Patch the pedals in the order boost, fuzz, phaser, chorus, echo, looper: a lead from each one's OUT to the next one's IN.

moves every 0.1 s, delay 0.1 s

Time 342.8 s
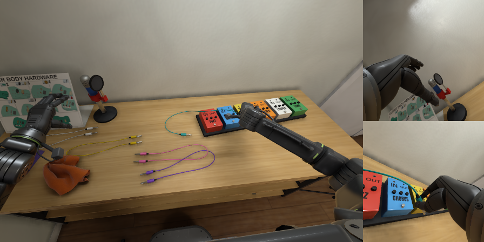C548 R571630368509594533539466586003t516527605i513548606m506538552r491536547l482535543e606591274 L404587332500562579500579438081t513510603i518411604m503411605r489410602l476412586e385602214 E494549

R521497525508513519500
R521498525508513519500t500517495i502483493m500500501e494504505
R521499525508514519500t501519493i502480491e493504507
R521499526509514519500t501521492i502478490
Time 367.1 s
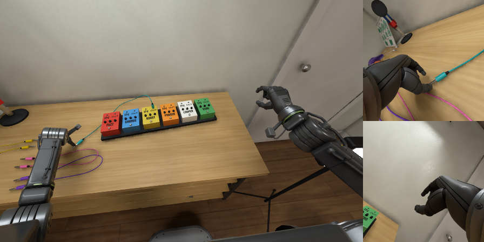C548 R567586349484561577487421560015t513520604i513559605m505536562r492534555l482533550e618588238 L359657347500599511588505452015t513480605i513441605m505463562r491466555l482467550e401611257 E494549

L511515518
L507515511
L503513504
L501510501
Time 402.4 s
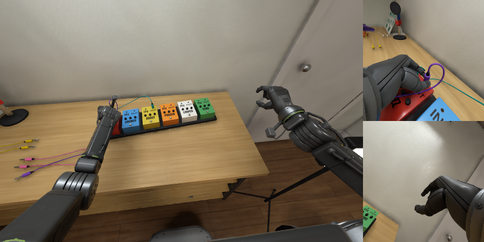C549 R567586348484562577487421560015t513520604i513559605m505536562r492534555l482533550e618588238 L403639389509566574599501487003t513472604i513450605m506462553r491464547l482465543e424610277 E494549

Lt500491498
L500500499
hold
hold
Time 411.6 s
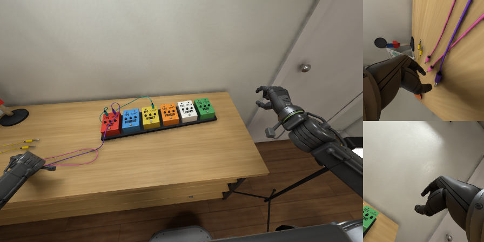C548 R567587349484562577487421560015t513520604i513559605m505536562r492534555l482533550e618588238 L324656312437571467549504413015t512480605i513441606m505463562r492466555l482467550e380596238 E494549

L504521500500495500500
L503519500
L502514500
L501510499
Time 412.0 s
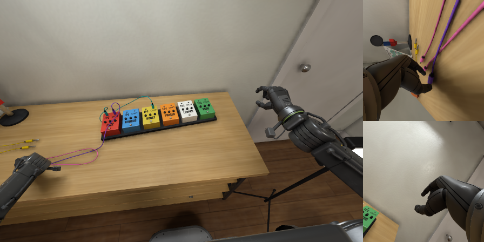C548 R567587349484562577487421560015t513520604i513559605m505536562r492534555l482533550e618588238 L325662312439571465553503415015t512480605i513441606m505463562r492466555l482467550e384600241 E494549

L501507499
L500504499
hold
hold
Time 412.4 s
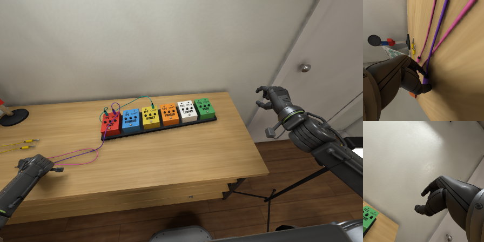C548 R567587349484562577487421560015t513520604i513559605m505536562r492534555l482533550e618588238 L325664312439571464553504415015t511480605i513441606m505463562r492466555l482467550e385601242 E494549

Lt502500500
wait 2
L498500498t502495500i500506500
L497500497
Li500506500
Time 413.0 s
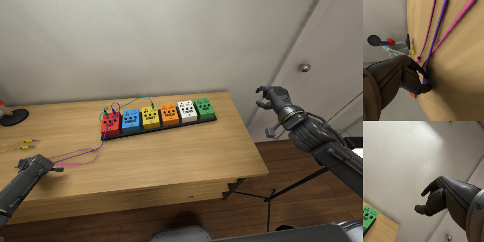C548 R567587349484562577487421560015t513520604i513559605m505536562r492534555l482533550e618588238 L325664312439571464553503415013t511479604i513443606m505463562r492466555l482467550e385601243 E494549

Lt501495500i500506500
Lt501496500i500506500
Lt501495500i500506500
Lt501495500i501507500
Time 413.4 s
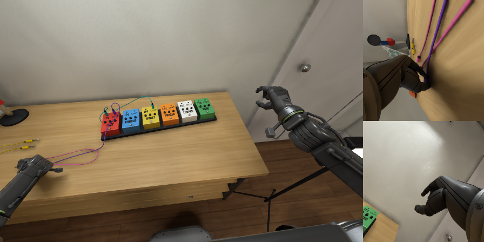C548 R567587349484562577487421560015t513520604i513559605m505536562r492534555l482533550e618588239 L324664311439571464553504415006t511474605i513449606m505463563r492466555l482467550e385601242 E494549

L500498499t501496499i501507498
L500487499t502487496i503515494m500500498r500500498l501500498
L500473499t503479491i504522489m500500497
L503454501502499498500t502485495i502513495r500500497e480476485
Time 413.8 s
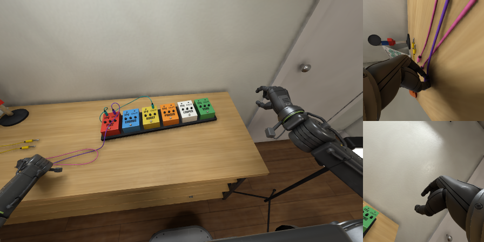C548 R567587349484562577487421560015t513520604i513559605m505536562r492534555l482533550e618588238 L325663311439571464553504415003t512474605i514453606m505463562r492466555l482467549e384601242 E494549

L508440503505499495500t502488496i501510496m500500497l501500498
L513432507507498492500t503486496i501512495m500500497r500500498
L517430510509498490500t503484494i503515493r500500498l500500498
L520430512509498489500t503482493i503518492m500500497r500500498l500500498
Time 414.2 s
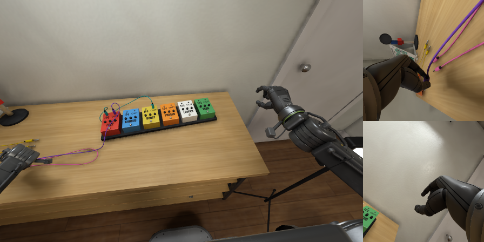C548 R567586349484561577487421560015t513520604i513559605m505536562r492534555l482533550e618588239 L327644313443576468555505416003t512473604i513452606m505463558r492466552l483467547e377592236 E494549

L523431514510498489500t503479492i503520491r500500498
L529435518510498488500t504478491i502522489m500500498r500500498l500500498
L534439522510497488500t506478491i501523488m500500498r500500498e495484510
L541446526510497488500m500500498l500499498e496483517
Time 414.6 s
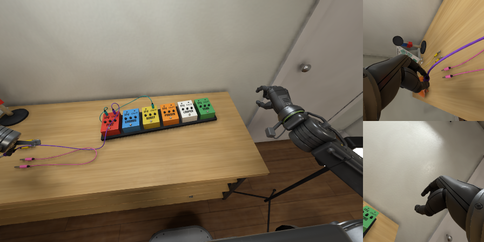C548 R567586349484562577487421560015t513520604i513559605m505536562r492534555l482533550e618588239 L336622318454585476557507418002t510472604i515452605m505463555r492467550l482467545e373583234 E494549

L546452530511498488500t507477491i504522489r499499499e493470521
L551460533511498488500e492458525
L552465533511498488500t505476490m500499499r500499499l500499499e493452526
L553471533510497488500e498457530
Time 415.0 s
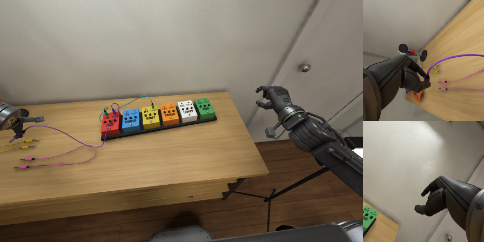C548 R567586349484562577487421560015t513520604i513559605m505536562r492534555l482533550e618588238 L351608329466593485560509421002t512473604i513453605m505463554r492466548l482466543e371574240 E494549

L554475533510497488500e502462532
L555477535510497488500r500499499e506470534
L555477536511497488500e509474536
L556478536511498488500e511478535
